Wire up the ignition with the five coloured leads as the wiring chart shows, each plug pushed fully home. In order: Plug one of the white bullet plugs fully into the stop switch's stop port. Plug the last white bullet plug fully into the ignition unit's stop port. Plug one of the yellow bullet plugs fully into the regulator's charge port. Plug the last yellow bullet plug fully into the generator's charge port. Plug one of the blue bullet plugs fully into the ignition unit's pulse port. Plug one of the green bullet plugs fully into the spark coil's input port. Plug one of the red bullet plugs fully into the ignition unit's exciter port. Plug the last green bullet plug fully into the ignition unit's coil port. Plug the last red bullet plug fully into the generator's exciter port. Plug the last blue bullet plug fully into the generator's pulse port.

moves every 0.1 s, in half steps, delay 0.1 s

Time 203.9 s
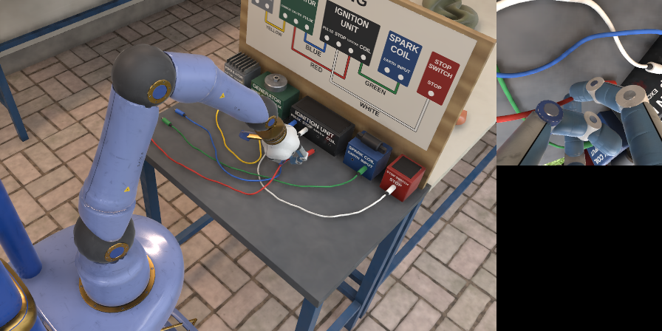C547 R538718466538586533566450556012t500527600i505496639m493496639e466612404

R499514473t500501502
R500510484
Rt500501502
Rt500500501
Rt500499498
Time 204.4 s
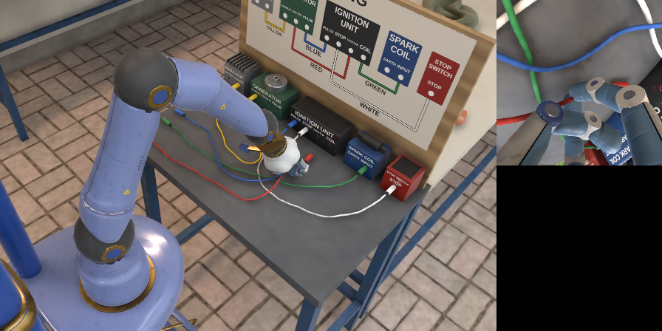C547 R538721460538587533566450557013t500528602i505496639m493496639e467612402

hold
hold
hold
hold
Rt500500501i506510507m496510506
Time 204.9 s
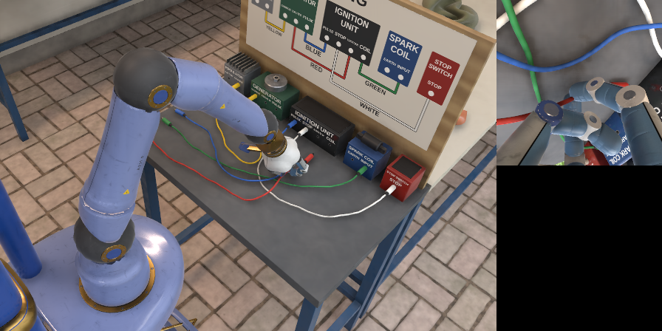C547 R538721460538587532566450557012t500527600i505496639m493496639e467612402

Ri511514508m490514508
Rt500501502i511512507
hold
hold
Rt500500498i501501500
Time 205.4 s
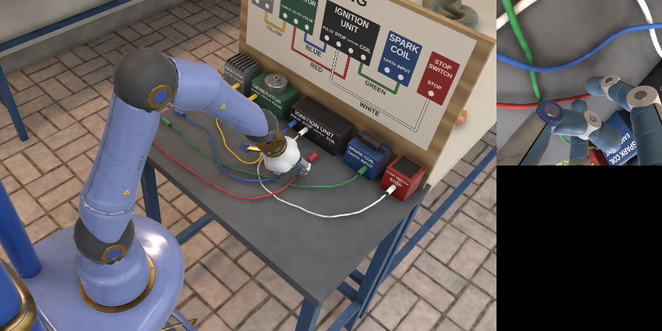C547 R538721460538587532566450557027t500528602i515509647m484509647e467612402

Rt500499498
hold
hold
hold
Rt500500501
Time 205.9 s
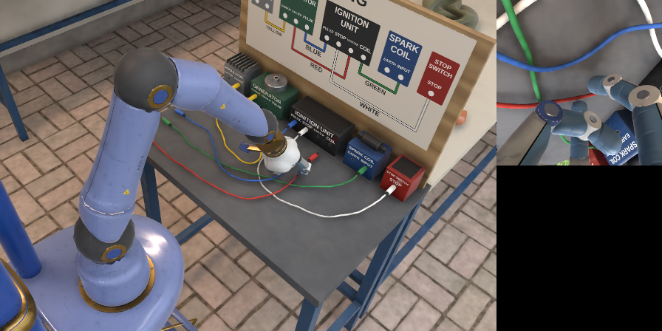C547 R538721460538587532566450557028t500528600i516509647m484510647e467612402

Rt500501501
R500490500t500478526i488493486m512493486
R500470500t500462531i494496487m506496487
R508454506500496500500t500462524i501501489m499501489
R524450523500490500500t500472510i511507496m489506496
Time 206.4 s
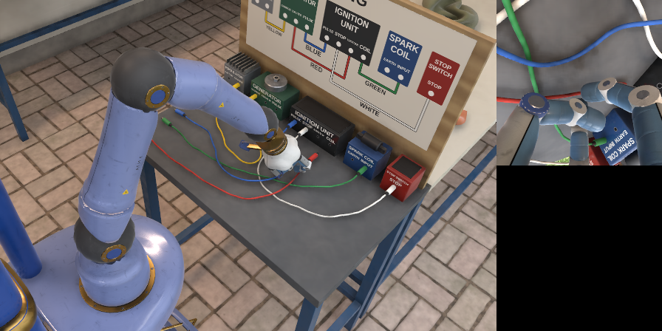C547 R538717460538587533565450557000t500503625i510504636m490504636e465611400

R543462538500486500500t500481507
R556486549500484500500t500490503
R553510546500484500500t500496500
R535528530502488499500m499501500
R514528515502492499500
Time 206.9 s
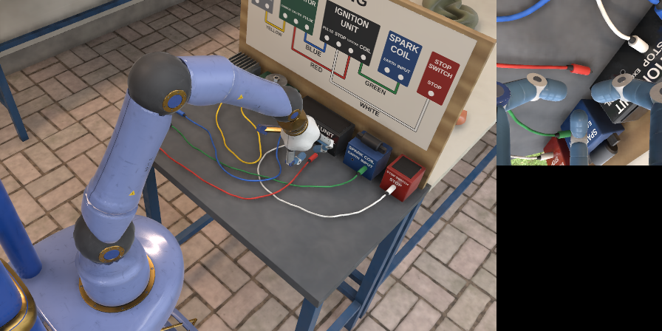C547 R549712470533587536559451564027t500478634i519511632m481510633e474615403

R505516505t500500499
hold
hold
Rt500505503
Rt500508507
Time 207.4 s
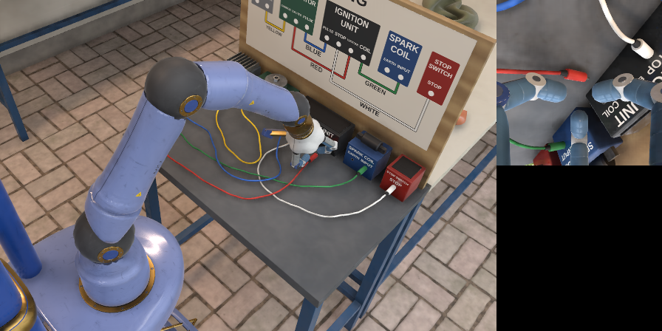C547 R551716472532587538556450566028t500478632i519511632m481511633e478617404

Rt500514499
Rt500520489
Rt500520488
Rt500519487
Rt500517485
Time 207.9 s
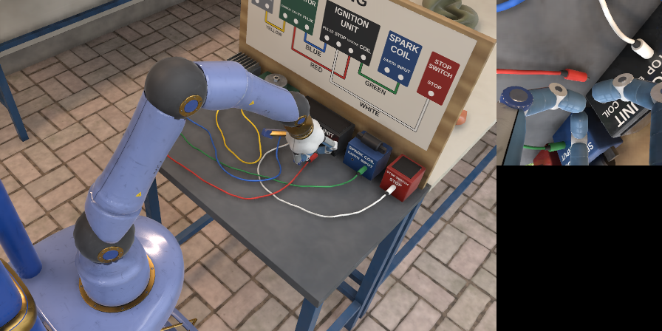C547 R551716472532587538556450566014t500501627i519511632m481511633e478617404

Rt500516484
Rt500514483
Rt500510487
hold
hold
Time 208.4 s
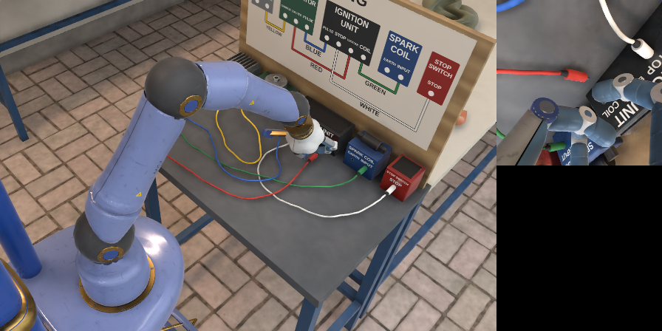C547 R551716472532587538556450566031t500527602i519511632m481511633e478617404

R500516500
R500532500499500498500t500501500
R500540500t500501501
R498538501t500500502
R500532500
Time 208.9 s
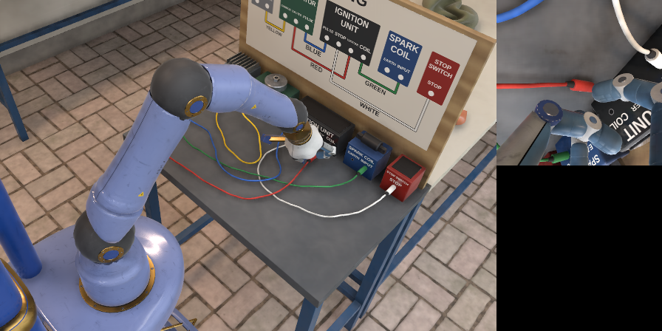C547 R551721472533586538556450566032t500528601i519511632m481511633e480618406

R500522500t500500501
hold
hold
hold
Ri493496502m507496502
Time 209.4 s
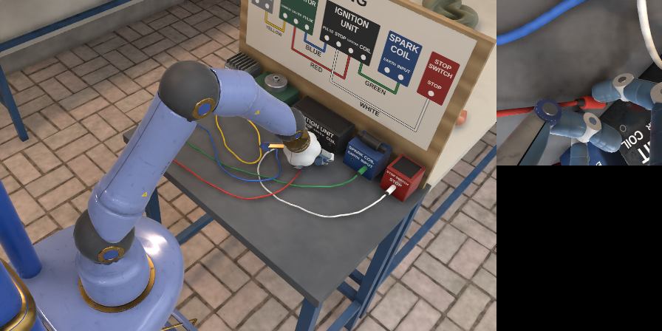C547 R551726472533586538556450566032t500528603i519511632m481511633e483620407

R500500500i491495499m509495499
Ri491494497m510494497
Ri490493494m511493493
Ri489493493m511493492
Ri489494493m512494491
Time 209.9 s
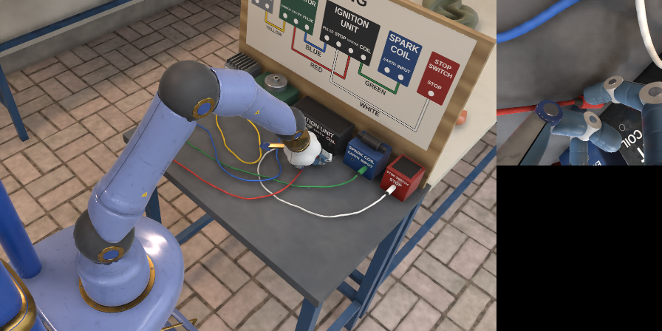C547 R551726472533586538556449566021t500528603i513506632m488506633e483620407

Rt500500498i489496493
Rt500499497
Rm512497492
hold
hold
R498490499501500504500
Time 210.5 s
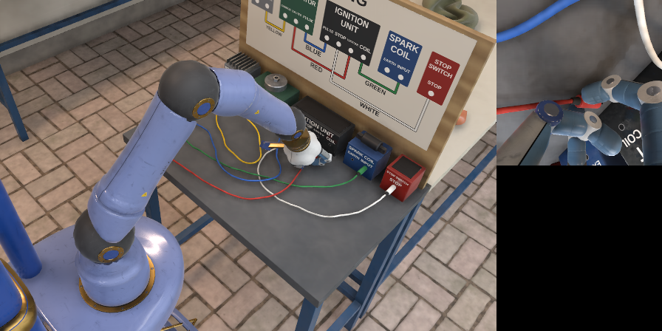C547 R551726472533586538556449566020t500527600i512504632m487504632e483620407

R494478500506502507500
R485474512514504513500
R474480527520506522500
R474488534521506524500
R477496531515504519500
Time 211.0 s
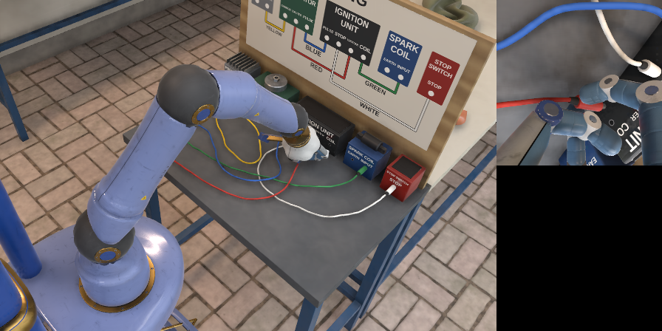C547 R547721475526586545563450560018t500527600i512502631m488502631e483619402

R486500518509502510500
hold
hold
R500500500
hold
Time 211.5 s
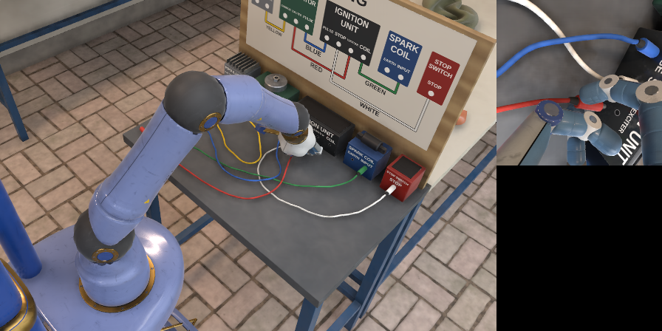C547 R544721479519584550568452555018t500527600i512502631m488502631e486620400

R509500502
R517500504
R523502509
R522500513
R518500512
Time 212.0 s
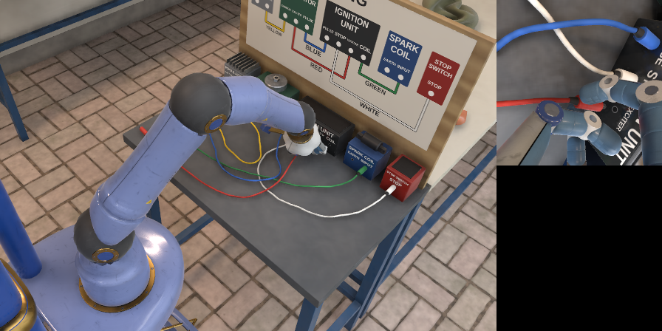C547 R547721481519584550568452555018t500527600i512502631m488502631e488621401

R515500511500502500500
R511498510
R506498507
R505498505
R505500503
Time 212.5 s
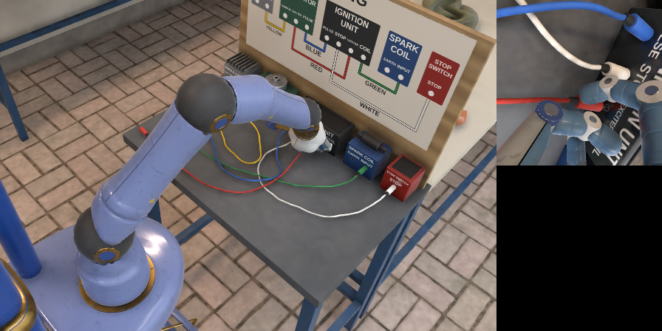C547 R550721483519584550569452554018t500527600i512502631m489502631e490623404

R502498501503500497500
R502494501505502497500
R504494501505502497500
R504494501505502495500
hold
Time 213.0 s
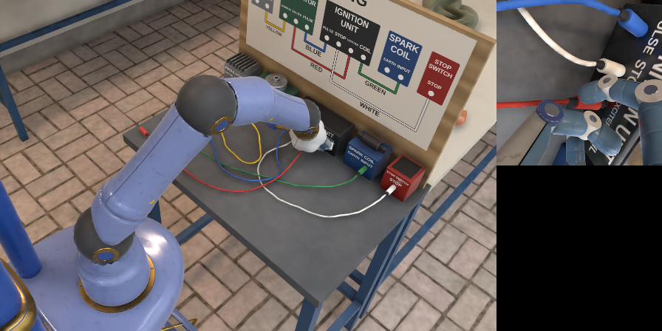C547 R551720484522582552568449552018t500527600i512501631m489501631e490623403

R501496502502500499500
hold
hold
R503500503
R505498505
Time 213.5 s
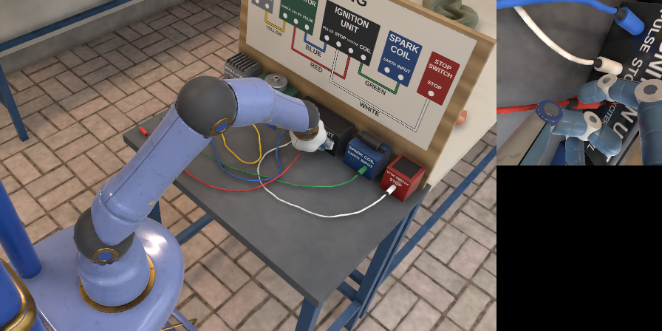C547 R552720484523581553568448551018t500527600i512500631m488500630e490623402

R507498504
R508498506
hold
R503500503
R500500500
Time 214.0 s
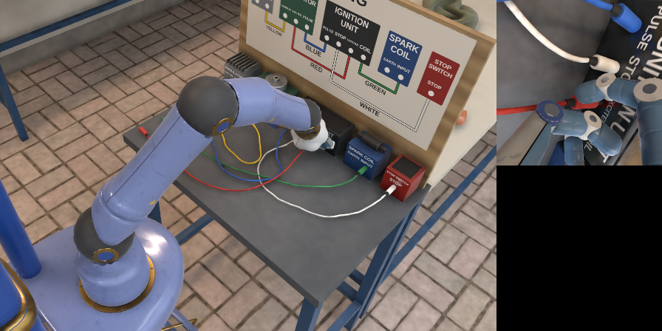C547 R552720485523582553568448551018t500527600i512499630m488499630e491624402

R498500499
hold
hold
hold
Rt500500501i511507505m489507505
Ri511512508m489512508
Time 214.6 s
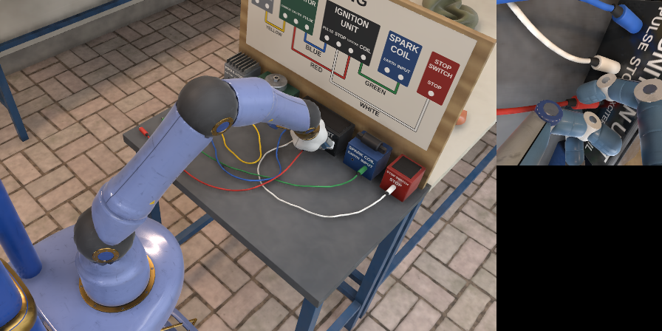C547 R552720484523581553568448551019t500527600i513501631m488501631e490623402

Rt500501502i510514508m490514508
R499500498t500501502i499504504m501504504
Ri493497502m507497502
Rt500500498i493496502m507495502
Ri493496502m506496502
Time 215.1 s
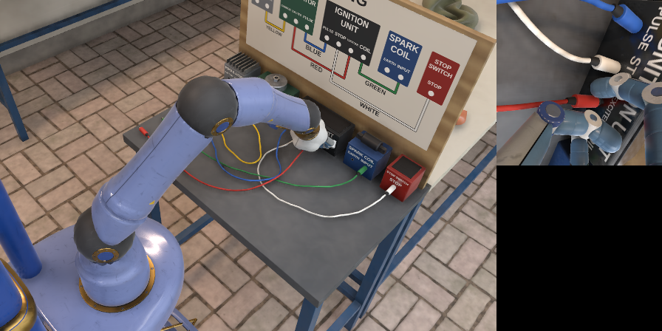C547 R552720484523581553568447551029t500528602i517510639m483510639e490623402

Rt500499498i497498502m503498502
Ri499500503m501500503
Rt500500501i499500503m499501504
Ri500500503m498502504
Ri503502503m497502503
Rt500500502
R491498490
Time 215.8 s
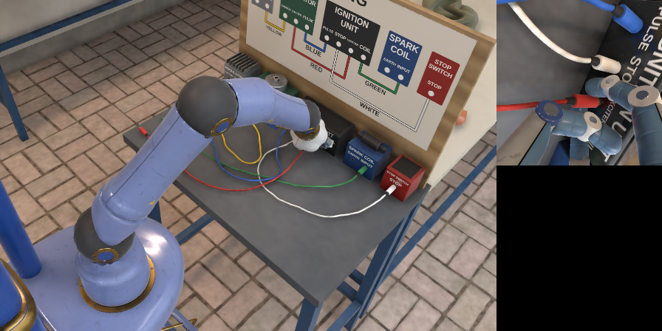C547 R552720484523581553568447551026t500528601i514508645m484509646e490623402

R484496479
R481492476
R484492479500498500500
R491496488
hold
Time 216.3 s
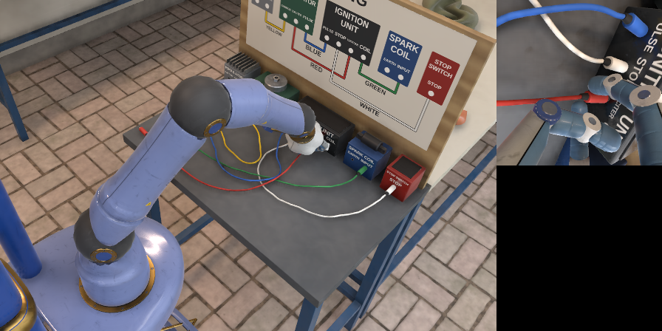C547 R549718480523581554568447551028t500528603i516510646m483510646e487621398

hold
hold
Ri493496501m507496501
hold
Ri491495499m509495499
